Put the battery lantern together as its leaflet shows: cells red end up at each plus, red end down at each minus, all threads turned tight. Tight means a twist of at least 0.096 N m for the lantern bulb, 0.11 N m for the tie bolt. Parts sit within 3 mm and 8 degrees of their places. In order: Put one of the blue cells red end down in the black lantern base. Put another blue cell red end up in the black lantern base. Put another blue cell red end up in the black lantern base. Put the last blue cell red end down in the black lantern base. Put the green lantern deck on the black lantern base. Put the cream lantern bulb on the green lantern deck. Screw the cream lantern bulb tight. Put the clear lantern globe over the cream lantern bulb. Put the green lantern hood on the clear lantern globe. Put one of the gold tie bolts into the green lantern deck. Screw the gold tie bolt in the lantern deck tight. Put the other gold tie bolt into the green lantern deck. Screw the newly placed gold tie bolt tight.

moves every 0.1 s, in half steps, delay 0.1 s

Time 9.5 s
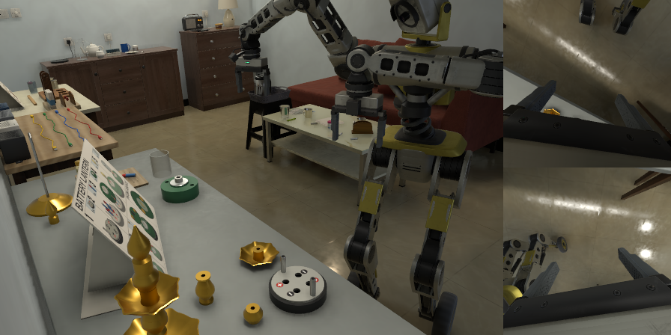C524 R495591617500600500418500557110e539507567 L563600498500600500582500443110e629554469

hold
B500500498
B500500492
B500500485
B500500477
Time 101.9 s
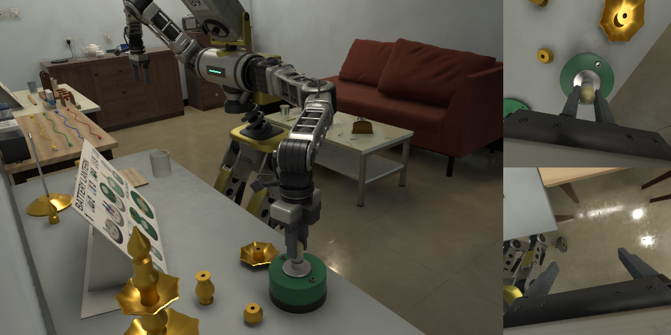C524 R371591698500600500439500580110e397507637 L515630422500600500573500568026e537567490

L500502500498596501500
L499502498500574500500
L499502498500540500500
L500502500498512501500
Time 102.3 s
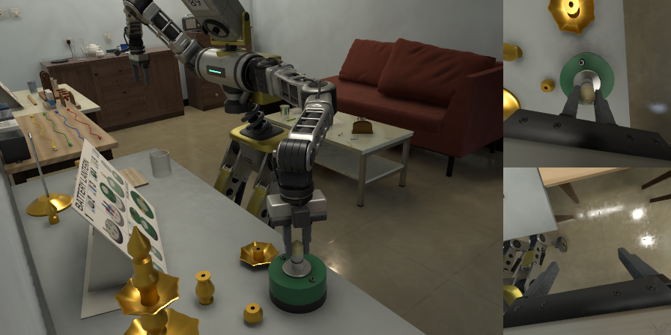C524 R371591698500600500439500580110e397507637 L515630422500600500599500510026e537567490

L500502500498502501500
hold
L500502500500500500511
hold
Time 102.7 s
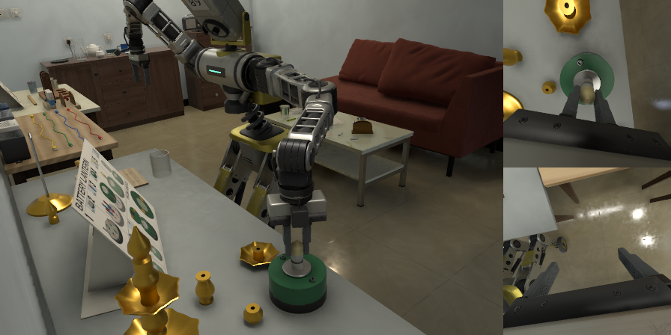C524 R371591698500600500439500580110e397507637 L515630422500600500600500508028e537567490

hold
hold
L500500500500494500500
L500500500500470500500
L500500500501442502500e500490497
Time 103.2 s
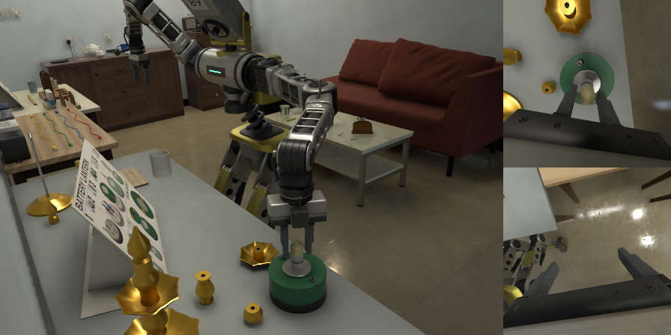C524 R371591698500600500439500580110e397507637 L515630422500600500600500510037e537567490

L500500500501414502500
L499498498500394500500
L500500500500388500500
L500498500500386500500
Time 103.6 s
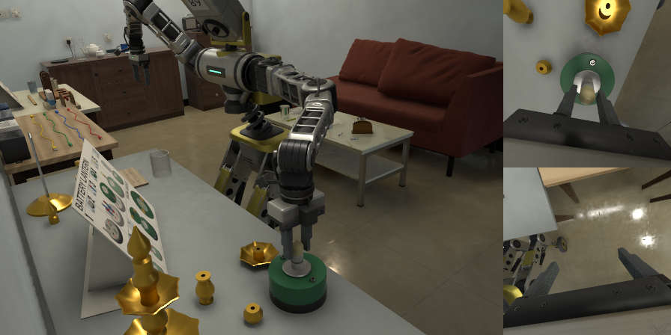C524 R371591698500600500439500580110e397507637 L515630422500600500576500565037e537566490

L501498502500384500500
L500500500500384500500
L500500500500386500500
L500500500501386502500
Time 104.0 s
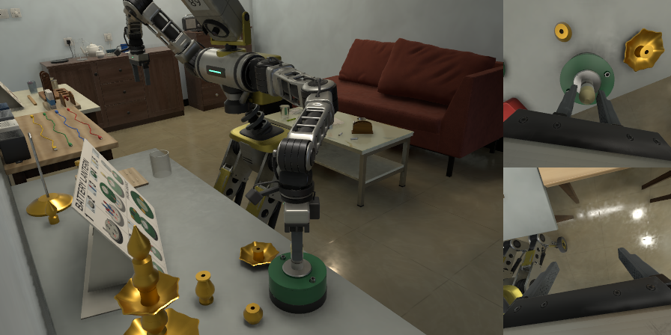C524 R371591698500600500439500580110e397507637 L516630422500600500498500600037e537566490

L500500500500384500500
L500500500500384500500
L498500501500386500500
L500500500500386500500
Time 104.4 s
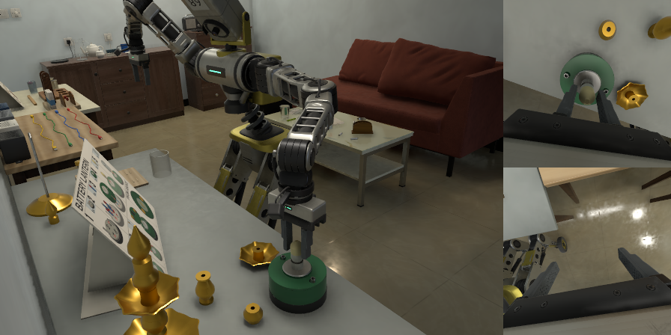C524 R371591698500600500439500580110e397507637 L515630422500600500421500562037e537567490

L500500500500386500500
L500500500500386500500
L500500500500386500500e502494499
L500500500500384500500
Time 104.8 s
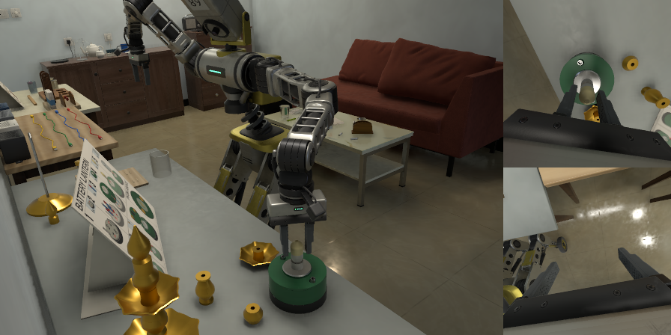C524 R371591698500600500439500580110e397507637 L515630422500600500402500479037e537567490

L500500500501384502500
L500502500501386502500
L500500500500386500500
L500498500500386500500
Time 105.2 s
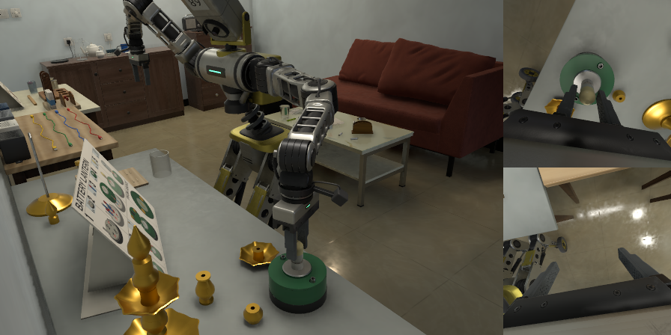C524 R371591698500600500439500580110e397507637 L515630422499600500454500411037e537566490

L500500500500384500500
L500502500500388500500
L500500500501406502500
L500498500501426502500
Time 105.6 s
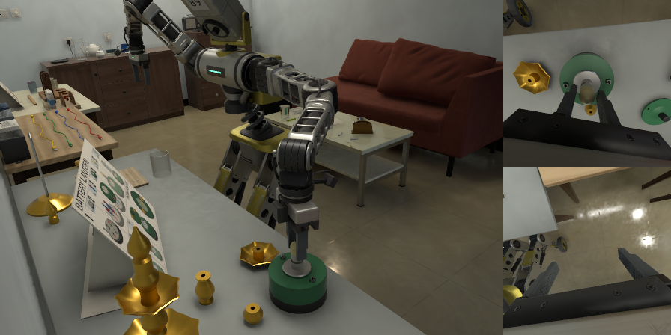C524 R371591698500600500439500580110e397507637 L515630422500600499538499408037e537567490

L500500500500458500500
hold
hold
hold
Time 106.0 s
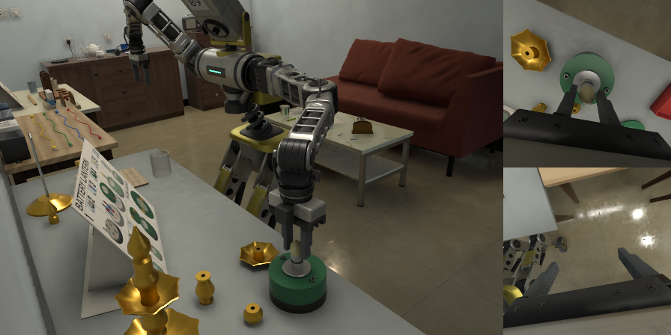C524 R371591698500600500439500580110e397507637 L515630422500600499568500426037e537567491

L500500500500500500463
hold
hold
hold
L500500500500516500500
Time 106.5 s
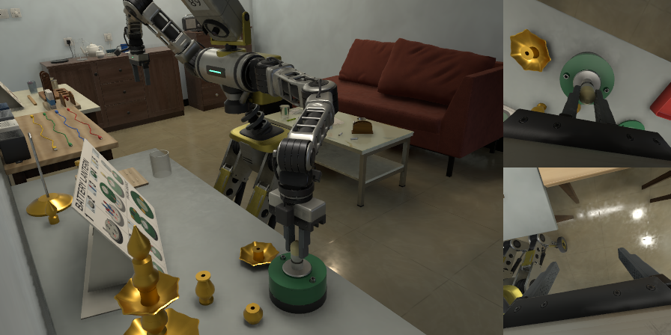C524 R371591698500600500439500580110e397507637 L515630422500600499568500426026e537567490

L500500500500544500500
L500502500500574500500
L500502500500598500500e499496498
L500502500500612500500
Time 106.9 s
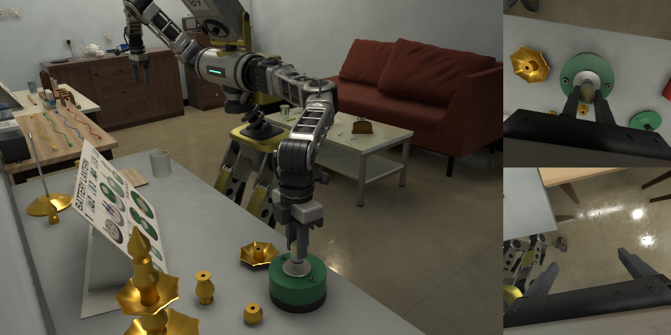C524 R371591698500600500439500580110e397507637 L515630422499600499541500409026e537567490

L498502501499616498500
L498502501499616498500
L500502500500616500500
L500502500500616500500
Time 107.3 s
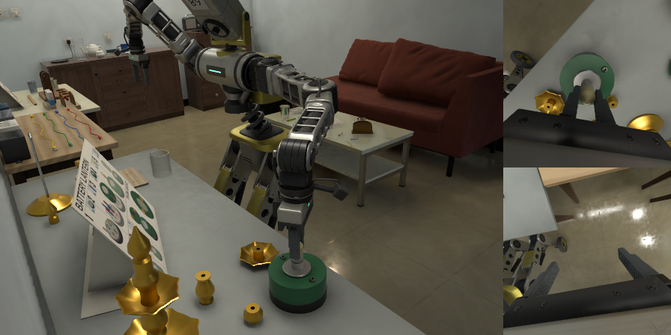C524 R371591698500600500439500580110e397507637 L515630422500600500457499410026e537567490

L500502500499616498500
L500502500499616498500
L500502500500616500500
L500502500500616500500
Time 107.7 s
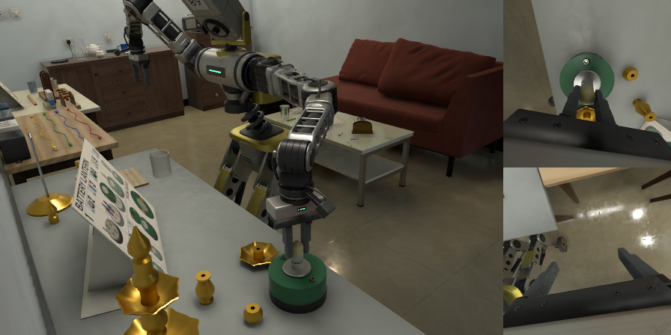C524 R371591698500600500439500580110e396507637 L515630422500600500403500477026e537567490

L500502500500616500500e503494500
L500502500500616500500
L500502500500616500500
L500502500498616501500
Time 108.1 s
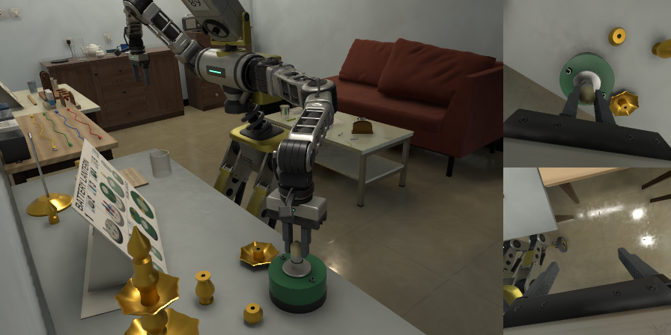C524 R371591698500600500439500580110e397507637 L515630422500600500421500561026e537567490

L500502500498616501500
L500502500499616498500
L500504500499616498500
L502504499500616500500
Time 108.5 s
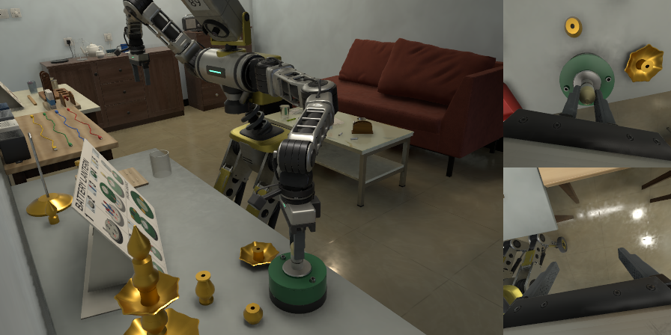C524 R371591698500600500439500580110e397507637 L515630422500600500497500600026e537567490

L502504499500616500500
L500504500499606498500
L500504500497586500500
L500504500498570501500
